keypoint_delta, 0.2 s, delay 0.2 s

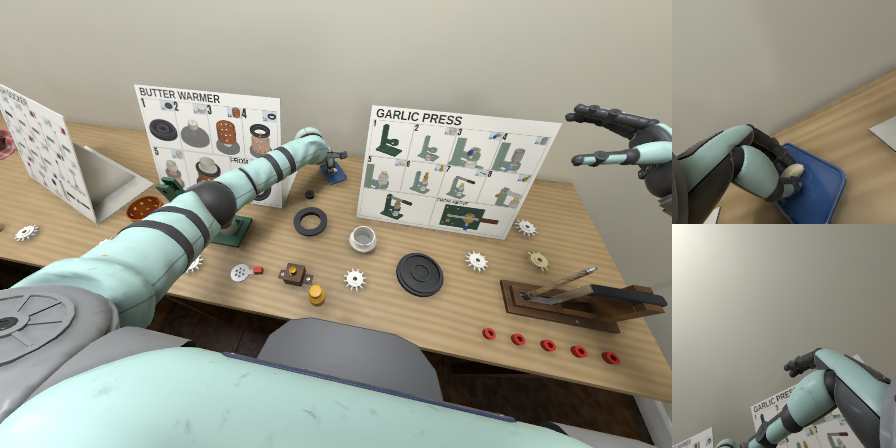R 329 187 268, -90 9 43, 42 -11 90, 81, tips 13 -10 103, 18 89 104, 3 90 105. L -17 539 591, 24 97 1, 3 0 -100, 13, tips 13 -25 104, 18 -50 105, 4 -50 105. Base. Camera 1457, -1 83 56, 100 1 0

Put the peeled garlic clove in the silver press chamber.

R500500501 L499491498500500512501500487t501487496i499507497m500502500 B500500500
